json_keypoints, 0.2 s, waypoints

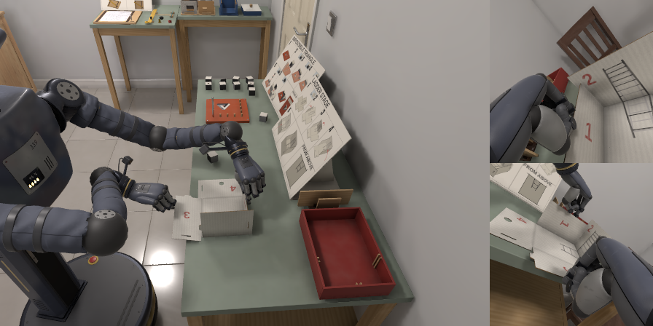R 414 111 853, 50 6 -87, 87 0 50, 0, tips 21 44 81, 18 44 123, 6 43 74, -10 40 66, -22 39 60. L 658 138 904, 22 -31 -93, -52 77 -37, 0, tips 21 -44 80, 17 -49 125, 6 -44 74, -10 -40 66, -22 -39 60. Base. Camera 720 -507 1627, -9 75 -66, 99 15 3
{"right": {"points": [354.8, 103.6, 957.0, 405.8, 110.6, 848.1, 423.2, 110.5, 858.1], "thumb": [21.0, 44.2, 80.5], "index": [17.9, 43.8, 123.1], "middle": [6.0, 43.3, 74.2], "ring": [-9.7, 40.2, 66.5], "little": [-22.4, 38.8, 60.2]}, "left": {"points": [631.9, 174.9, 1015.1, 652.8, 146.0, 900.1, 663.1, 130.6, 907.6], "thumb": [20.8, -44.3, 80.3], "index": [17.1, -48.6, 124.7], "middle": [6.1, -43.6, 74.3], "ring": [-9.7, -40.0, 66.4], "little": [-22.4, -38.5, 60.2]}, "base": [0.0, 0.0, 0.000]}

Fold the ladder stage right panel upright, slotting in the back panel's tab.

{"right": {"points": [366.3, 106.1, 986.9, 417.4, 114.3, 878.1, 434.7, 114.3, 888.1], "thumb": [21.0, 44.6, 80.7], "index": [15.9, 51.8, 126.1], "middle": [6.0, 43.2, 74.8], "ring": [-9.7, 40.2, 66.4], "little": [-22.8, 39.0, 61.0]}, "left": {"points": [633.6, 176.0, 1002.8, 653.6, 146.5, 887.8, 664.1, 131.2, 895.3], "thumb": [21.1, -41.1, 84.2], "index": [16.9, -47.6, 125.0], "middle": [6.0, -43.3, 74.2], "ring": [-9.5, -39.8, 67.3], "little": [-22.9, -38.7, 61.0]}, "base": [-0.1, 0.0, 0.000]}
